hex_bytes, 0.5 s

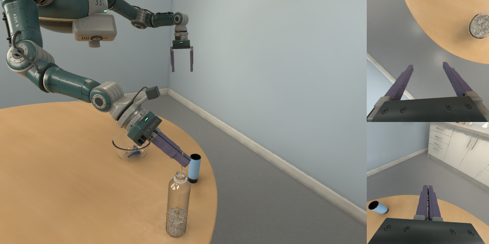R 28 328 444, 81 54 -24, -28 0 -96, 2. L 18 300 1152, 11 99 -13, -99 12 6, 80. Camera 569, 3 46 89, 100 -8 0

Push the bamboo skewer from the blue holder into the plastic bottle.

78380D84E7EA7DB813FFF800800800800800800000
